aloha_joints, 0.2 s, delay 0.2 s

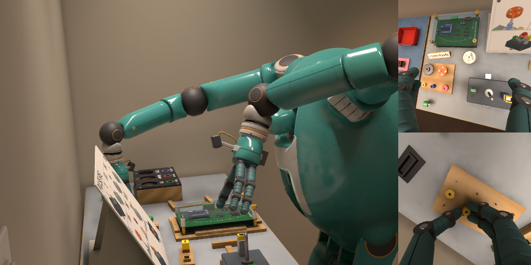R joints 79 39 -71 53 -97 80 72, 598 -223 27, 0 -1 -100, -74 67 -1, 7, tips 0 -12 144, 12 11 146, -12 11 146. L joints 57 112 -54 137 -109 66 -36, 377 424 202, 43 23 -87, 5 -97 -23, 126, tips 0 84 140, 12 -83 141, -12 -83 141. Torso joints 480. Base. Camera 611 1691 600, -14 -97 -18, -99 15 -7
[0.996, 1.959, -0.935, 2.391, -1.905, 1.146, -0.625, 1.00, 0.000, 0.084, 0.140, 0.012, -0.083, 0.141, -0.012, -0.083, 0.141, 1.372, 0.674, -1.231, 0.925, -1.701, 1.388, 1.259, 0.05, 0.000, -0.012, 0.144, 0.012, 0.011, 0.146, -0.012, 0.011, 0.146, 0.480, 0.000, 0.000, 0.000]

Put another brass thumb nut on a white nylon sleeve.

[0.996, 1.959, -0.935, 2.391, -1.905, 1.146, -0.625, 1.00, 0.000, 0.084, 0.140, 0.012, -0.083, 0.141, -0.012, -0.083, 0.141, 1.409, 0.722, -1.222, 1.021, -1.688, 1.434, 1.219, 0.00, 0.000, -0.007, 0.143, 0.012, 0.007, 0.144, -0.012, 0.007, 0.144, 0.480, 0.000, 0.000, 0.000]
